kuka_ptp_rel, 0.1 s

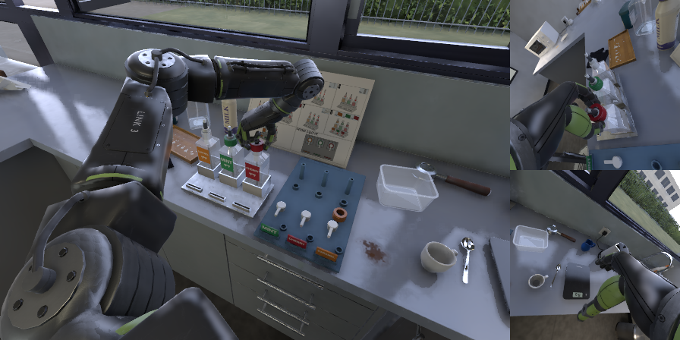R joints 98 23 -61 80 -120 100 -133, 585 -108 372, 0 0 -100, 100 0 0, 96, tips 15 -12 123, 21 106 124, 4 106 125, -13 107 122, -28 104 102. L joints 109 55 -117 79 81 -112 144, 462 481 178, 0 1 -100, 58 -81 -1, 30, tips 15 -24 124, 24 -70 125, 6 -69 125, -10 -40 65, -21 -39 59. Torso joints 450. Base. Head 48 41. Camera 81 65 577, 50 56 -66, 74 -67 0

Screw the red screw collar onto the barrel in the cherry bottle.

R: PTP_REL {A1 0.02, A2 -0.03, A3 0.00, A4 -0.05, A5 0.00, A6 0.00, A7 -0.02}
L: PTP_REL {A1 2.96, A2 3.12, A3 -2.53, A4 6.18, A5 -4.50, A6 4.61, A7 -8.36}
L: GRIP(13.7)
L: SET_thumb({thumb_x 0.2, thumb_y -0.8, thumb_z -1.1})
L: SET_middle({middle_x 0.0, middle_y 1.1, middle_z -0.1})
